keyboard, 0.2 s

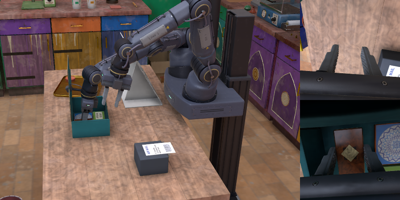R -274 877 1586, -20 98 -3, -17 0 99, 48. L -139 703 1424, -25 97 -5, 95 26 19, 40. Base. Camera 923, 1 44 90, 100 -2 0

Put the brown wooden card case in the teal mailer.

R> f18 x7
